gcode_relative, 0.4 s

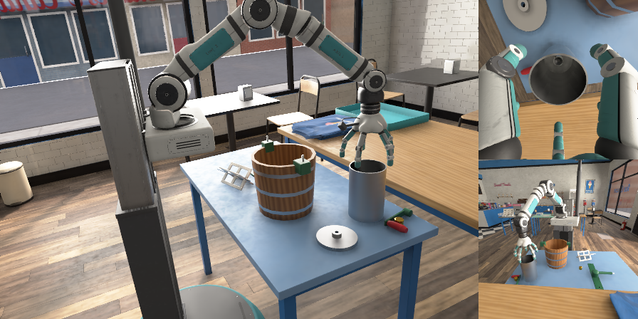R 674 -132 950, 0 0 -100, 81 58 0, 152, tips 0 -84 147, 80 -26 147, 49 68 147, -49 68 147, -79 -26 147. Base. Camera 38 -1109 1412, 18 91 -37, 97 -23 -10

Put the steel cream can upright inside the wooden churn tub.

G91 G1 X0.2 Y0.4 Z-7.6 A0.0 B0.0 C0.0 S152.0
